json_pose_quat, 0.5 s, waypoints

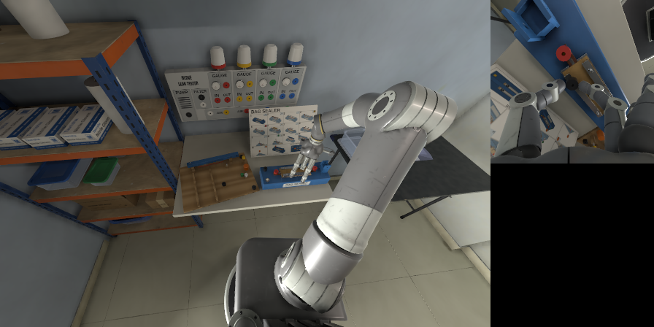R 591 -164 951, 0 0 -100, -85 53 0, 24, tips 0 -25 176, 30 124 157, 0 22 178, -30 124 157. Base. Camera 15 157 1683, 61 1 -79, 2 -100 0
{"arm": {"position": [0.591, -0.164, 0.951], "rotation": [0.001, -0.487, 0.873, 0.000], "gripper": 0.024, "thumb": [0.000, -0.025, 0.176], "index": [0.030, 0.124, 0.157], "middle": [0.000, 0.022, 0.178], "ring": [-0.030, 0.124, 0.157]}, "base": [0.000, 0.000, 0.000]}

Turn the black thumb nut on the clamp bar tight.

{"arm": {"position": [0.591, -0.164, 0.950], "rotation": [0.001, -0.043, 0.999, 0.000], "gripper": 0.002, "thumb": [0.000, -0.009, 0.171], "index": [0.030, 0.116, 0.164], "middle": [0.000, -0.001, 0.170], "ring": [-0.030, 0.116, 0.164]}}
